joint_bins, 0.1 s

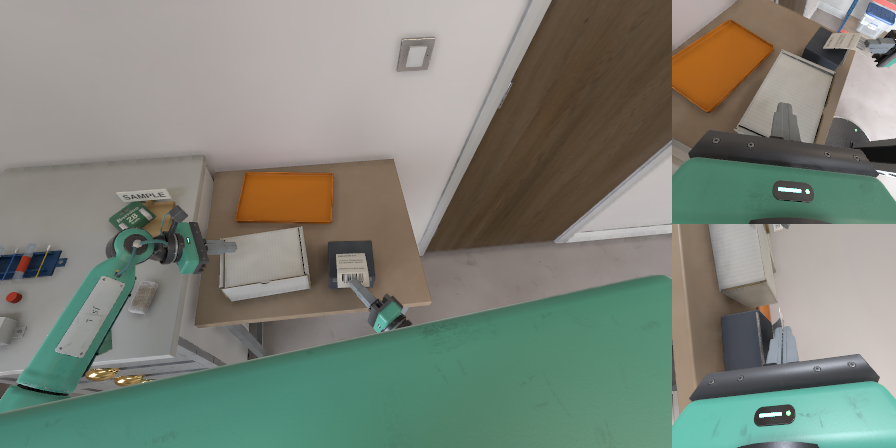R joints -12 36 -51 101 -120 -35 -132, 393 -117 117, 88 48 0, 1 -1 100, 0. L joints 10 33 -24 97 -102 62 -62, 531 162 157, 20 -76 -62, -97 -25 0, 0. Torso joints 880. Base. Head -11 57. Camera 121 -15 837, 53 -11 -84, -20 -98 0

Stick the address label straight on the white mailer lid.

131 120 129 129 130 137 120 1 128 128 128 128 128 128 128 0 128 128 128 128 128 128
